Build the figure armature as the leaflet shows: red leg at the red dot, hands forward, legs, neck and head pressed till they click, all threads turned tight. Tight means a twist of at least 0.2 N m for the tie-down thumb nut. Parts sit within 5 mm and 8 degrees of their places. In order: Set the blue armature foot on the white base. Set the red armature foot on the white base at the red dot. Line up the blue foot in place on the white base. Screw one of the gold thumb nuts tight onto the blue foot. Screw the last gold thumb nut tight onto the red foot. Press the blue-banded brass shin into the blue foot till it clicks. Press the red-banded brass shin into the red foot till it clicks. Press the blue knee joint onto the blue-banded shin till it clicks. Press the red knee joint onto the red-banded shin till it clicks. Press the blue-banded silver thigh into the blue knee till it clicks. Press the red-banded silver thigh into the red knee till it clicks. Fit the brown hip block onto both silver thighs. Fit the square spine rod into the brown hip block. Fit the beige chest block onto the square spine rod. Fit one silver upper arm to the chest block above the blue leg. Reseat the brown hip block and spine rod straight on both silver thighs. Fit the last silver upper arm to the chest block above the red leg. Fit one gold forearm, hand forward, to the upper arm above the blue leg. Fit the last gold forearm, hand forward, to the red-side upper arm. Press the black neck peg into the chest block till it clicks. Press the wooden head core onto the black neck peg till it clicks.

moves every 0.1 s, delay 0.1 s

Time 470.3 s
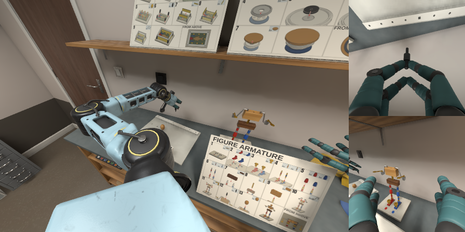C539 R627584312490508599599501510112t519434631i519566631m481566631r481434631e581582201 L504608413545572554424498566001t518508630i519491630m481495630r481506630e429567325 E572538

L544451457501504499500
L548454457501504500500
L552458457501505500500e516494521
L555463457501505500500e522495527
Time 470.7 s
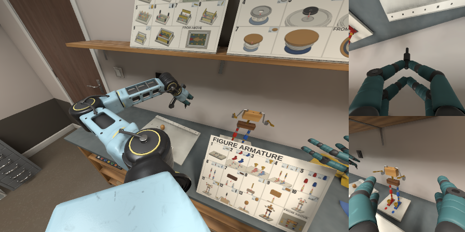C538 R627584312490508599599501510112t519434631i519566631m481566631r481434631e581582201 L519592398547571552427498568001t518508630i519491630m481495630r481506630e430564326 E572538

L559468458501504499500e531495533
L562473460501504499500e538494537
L565478462501504499500
L566484463501504500500
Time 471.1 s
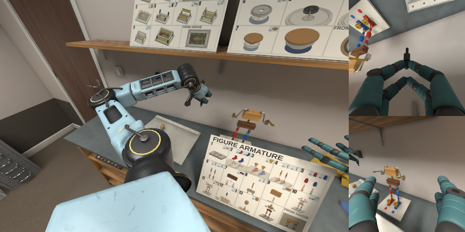C538 R627583312490508599599501510112t519434631i519566631m481566631r481434631e581582201 L540581385549570551430497572001t518508630i519491630m481495630r481506630e439561337 E572538

L567488464501504500500
L566490467501503499500
L564491471501503499500
L561493475502503499500
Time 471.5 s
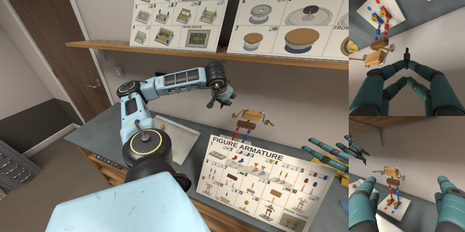C539 R627583312490508599599501510112t519434631i519566631m481566631r481434631e580582201 L563577374551570549433496574001t518508630i519491630m481495630r481506630e458559349 E572538

L558494480
L554496485501502499500
L551497491
L546498498501501499500e546499499
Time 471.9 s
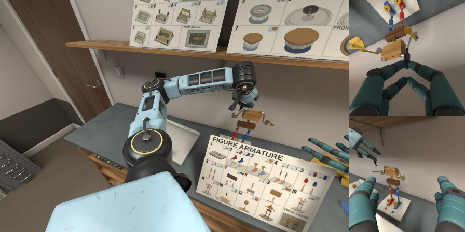C539 R626583312490508599599501510112t519434631i519566631m481566631r481434631e580582201 L583575368552570549435496576001t518508630i519491630m481495630r481506630e479558354 E572538

L541499504e540497497
L533500506
L525500506
L515500504
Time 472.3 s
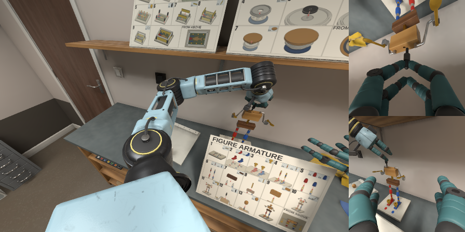C539 R626584312490508599599501510112t519434631i519566631m481566631r481434631e580582200 L597575369553570549436495576001t518508630i519491630m481495630r481506630e494558354 E572538

hold
hold
hold
hold
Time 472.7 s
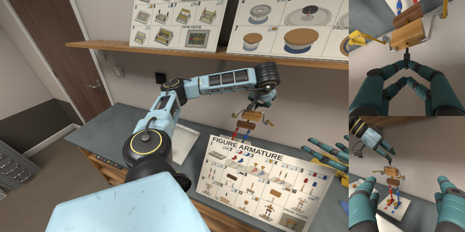C539 R626584312490508599599501510112t519434631i519566631m481566631r481434631e580582200 L600576370553569549436495576001t518508630i519491630m481495630r481506630e497558353 E572538

hold
L499500500
L500501501498500500500
L500503501
L500505501498500500500
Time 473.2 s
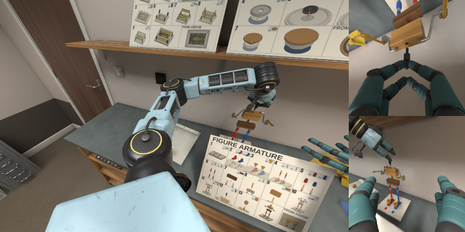C538 R626584312490508599599501510112t519434631i519566631m481566631r481434631e580582201 L600576370553569549436496576001t518508630i519491630m481495630r481506630e497558353 E572538

L499506500
L499506499
L499505498
L499505498
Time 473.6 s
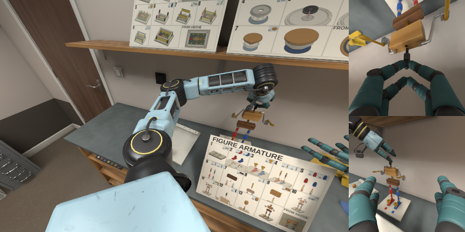C539 R626584312490508599599501510112t519434631i519566631m481566631r481434631e580582200 L600578371553570547436497577001t518508630i519491630m481495630r481506630e497559353 E572538

L499505499
L499505499
L499505499
L499505499
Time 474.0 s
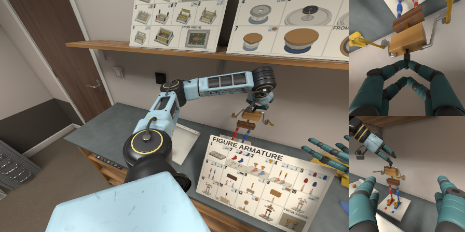C538 R626584312490508599599501510112t519434631i519566631m481566631r481434631e580582201 L600580371553570547436497576001t518508630i519491630m481495630r481506630e496559353 E572538

L499505499
hold
L500503500
hold
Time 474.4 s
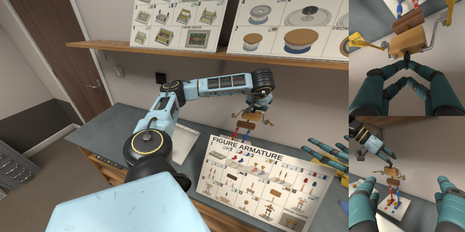C538 R626584313490508599599501510112t519434631i519566631m481566631r481434631e580582201 L600581371553570547436497577001t518508630i519491630m481495630r481506630e496560354 E572538

hold
hold
L499503499
L499506499t501487494i499522488
L499508499
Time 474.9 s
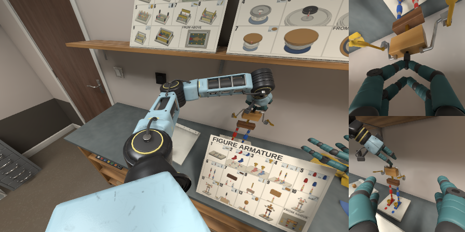C538 R626584313490508599599501510112t519434631i519566631m481566631r481434631e580582201 L600582371553570547436497577001t518508630i519491630m481495630r481506630e496560354 E572538

L500509500
L500511500
L500512501
L501512501
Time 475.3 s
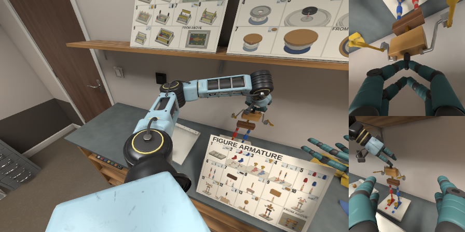C538 R627583313490508599599500510112t519434631i519566631m481566631r481434631e581582202 L600583372553570547436497576001t518508630i519491630m481495630r481506630e497560354 E572538

hold
Lt501486493i500521490
hold
hold
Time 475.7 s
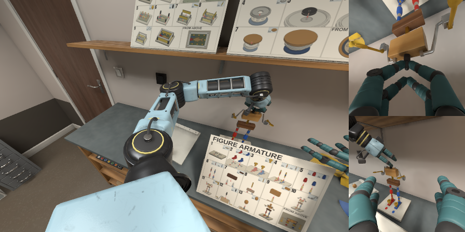C538 R627583313490508599599500510112t519434631i519566631m481566631r481434631e581582202 L601584372554570547436497577001t518508630i519491630m481495630r481506630e497561355 E572538

hold
L499505500500500500500t501491496i500514493m500513493r500487493
L499501499t500498499i500503499m500503499r500497499
L499499499t500501500i500498500m500498500r500502500
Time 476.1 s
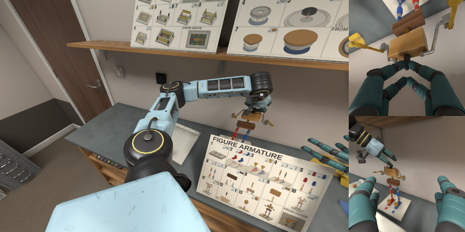C538 R627583313490508599599500510112t519434631i519566631m481566631r481434631e581582202 L601584372554570547436497577001t518509630i519491630m481495630r481506630e497560355 E572538

L499498499t500503500i500496500m500496500r500504500
L495493496t500507500i500493500m500491500r500508500
L491486491t501521500i500479500m500479500r500520500
L485478488t501531500i500468500m500469501r500531501
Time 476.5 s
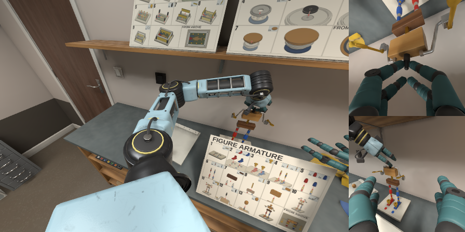C539 R626584313490508599599501510112t519434631i519566631m481566631r481434631e580582201 L599583371553570547436498577008t518512630i519487630m481491630r481509630e495560353 E572538

L479475487i500475501m500472501r500527501
L467480492501499499500t500514500
L455489498501498499500i500495500
L443500506502498498500r500504500
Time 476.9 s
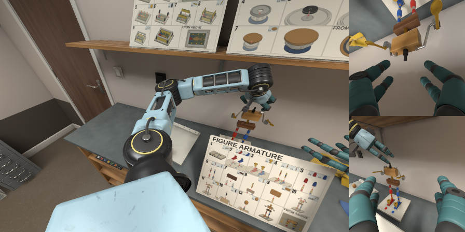C538 R626584312490508599599501510112t519434631i519566631m481566631r481434631e580582201 L593576367554569548436497576065t519541630i519460631m481462632r481538632e490559354 E572538

L435509512502497498500
L430514515502497498500
L428516516502497498500e424501479
L428518516502497499500e424501470
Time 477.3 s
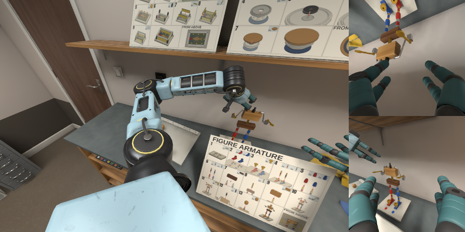C539 R626584312490508599599501510112t519434631i519566631m481566631r481434631e580582200 L573578371555566551433498574067t518542631i519459631m481459632r481541632e468559352 E572538

L429519517502497499500e428504463
L430521518502497498500
L431523519501496498500
L432526520501496498500
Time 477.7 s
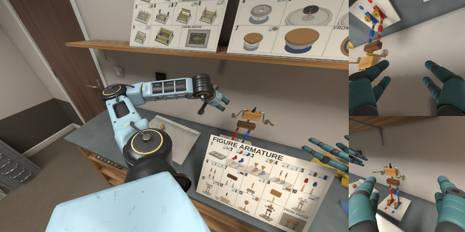C538 R627583312490508599599501510112t519434631i519566631m481566631r481434631e581582201 L549584377554563555431497572067t518542631i519459631m481459632r481541632e443559340 E572538

L434528521502497498500
L436531522502497497500
L438534523502497497500
L440538524502496497500
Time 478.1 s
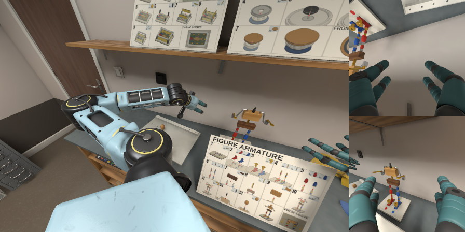C538 R627583312490508599599501510112t519434631i519566631m481566631r481434631e581582201 L526593385554560558428498569067t518542631i519459631m481459632r481541632e426560322 E572538

L442541526503496498500e489483475
L445543527503496498500e496478488
L447545527503497498500
L449547527502497497500
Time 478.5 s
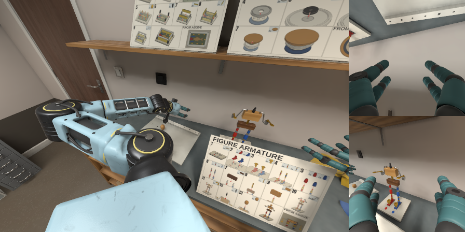C538 R627584312490508599599500510112t519434631i519566631m481566631r481434631e581582201 L507608394554557562425498566067t518542631i519459631m481459632r481541632e421556311 E572538

L450548527502497497500
L450548528502497497500
L452548527503496498500
L458548524503497498500e508521520
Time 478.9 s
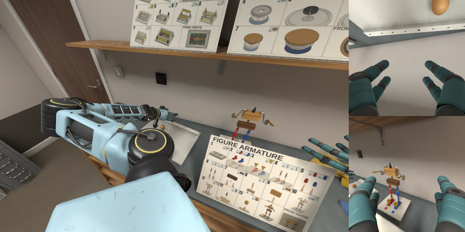C538 R627584312490508599599501510112t519434631i519566631m481566631r481434631e581582201 L490624404554553565423500564067t518542631i519459631m481459632r481541632e422556314 E572538

Re500500502 L467547519e509527518
L479540512501498499500e508525513
L490530505e506523509
L497517501e504514505
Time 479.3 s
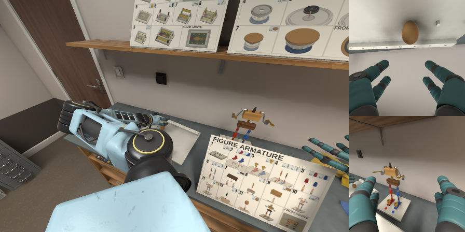C539 R627583312490508599599501510112t519434631i519566631m481566631r481434631e581582201 L477640412554550568422500562067t518542631i519459631m481459632r481541632e426563320 E572538

L499507499e502506503
Le501502501
hold
hold
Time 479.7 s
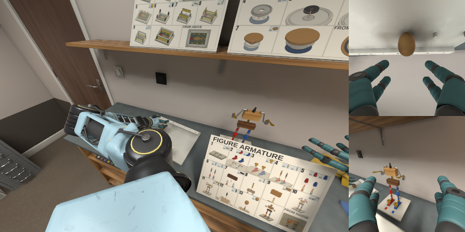C538 R627583312490508599599501510112t519434631i519566631m481566631r481434631e581582201 L476645412553550569421500561067t518542631i519459631m481459632r481541632e426566321 E572538

hold
hold
L500505499t500494500i500505500m500504499r500496499
L500512498
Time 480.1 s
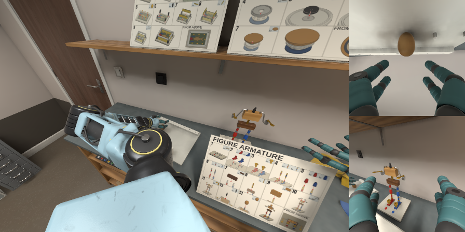C539 R627584312490508599599501510112t519434631i519566631m481566631r481434631e581582201 L476645412553550569421500561067t518541631i519459631m481459632r481541632e426566321 E572538

L500517498i500505500r500496499
L500518498t500495500i500505500m500505500r500495500
L500515498t500495500i500505500m500505500r500495500
L499511498t500495500i500505500m500505500r500495500
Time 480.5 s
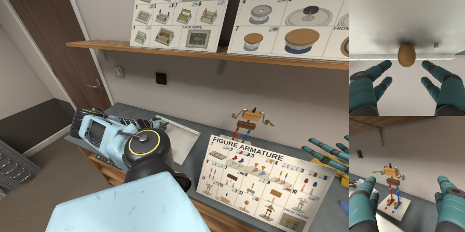C539 R627584312490508599599501510112t519434631i519566631m481566631r481434631e581582201 L477651412553550569421500561054t518535631i519464631m481463631r481536631e427570321 E572538

L499506499t500495500i500505500m500505500r500495500
Lt500495500i500505500m500505500r500495500
Lt500495500i500505500m500505500r500495500
Lt500495500i500505500m500505500r500495500
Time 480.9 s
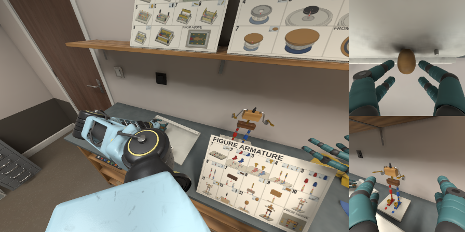C538 R627584312490508599599501510112t519434631i519566631m481566631r481434631e581582201 L476653412553550569421500561043t518529631i519470631m481469631r481531631e428572322 E572538

L500499498t500495500i500505500m500505500r500495500
Lt500496500i500505500m500505500r500495500
Lt500496500i500505500m500505500r500495500
Lt500496500i500505500m500505500r500495500
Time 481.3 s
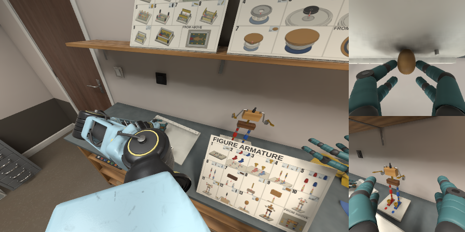C539 R627584312490508599599501510112t519434631i519566631m481566631r481434631e581582201 L476653412553550569421500561032t518523631i519475631m481474631r481526631e428572322 E572538

Lt500501500i500501500m500505500r500496500
Lt500501500m500505500r500496500
Lm500504500r500496500
Lm500504500r500496500
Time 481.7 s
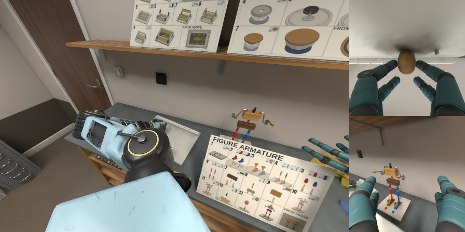C538 R627584312490508599599501510112t519434631i519566631m481566631r481434631e581582201 L476653412553550569421500561032t518524631i519475632m481479631r481521631e428572322 E572538

Lm500504500r500496500
Lm500504500r500496500
Lm500504500r500496500
Lm500504500r500496500
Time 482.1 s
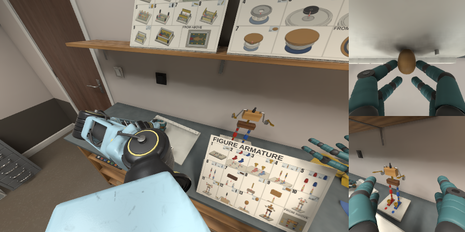C538 R627584312490508599599501510112t519434631i519566631m481566631r481434631e581582201 L476653412553550569421500561032t518524631i519475631m481484631r481517631e428572322 E572538

Lm500504500r500496500
Lm500504500r500496500
Lm500504500r500496500
Lm500504500r500501500
